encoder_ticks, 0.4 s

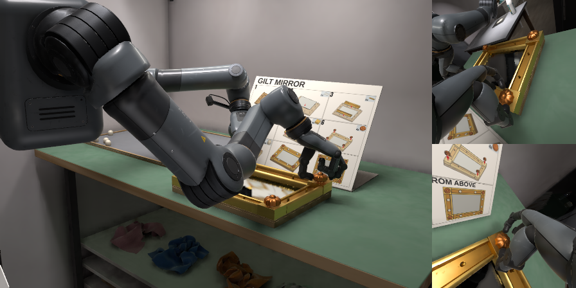R joints 34 17 -32 84 -4 -94 76, 653 -171 48, 1 -1 -100, 74 -67 1, 22, tips 15 20 107, 26 72 109, 6 45 64, -14 43 57. L joints 55 36 -46 72 98 -86 -77, 590 96 51, 0 0 -100, 42 91 0, 23, tips 16 -20 108, 26 -72 109, 6 -45 64, -14 -43 56. Torso joints 632. Base. Camera -112 -860 393, 53 81 -25, 84 -55 1
2435,2241,1681,3002,1998,979,2913,22,15,20,107,26,72,109,6,45,64,-14,43,57,2679,2455,1523,2871,3165,1065,1173,23,16,-20,108,26,-72,109,6,-45,64,-14,-43,56,632,0,0,2048

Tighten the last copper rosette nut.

2380,2400,1704,3125,2301,1247,2433,26,17,17,108,26,75,109,6,43,74,-13,41,65,2528,2601,1523,3175,2921,1376,1793,27,18,-17,108,26,-74,109,6,-44,73,-13,-40,66,632,0,0,2048
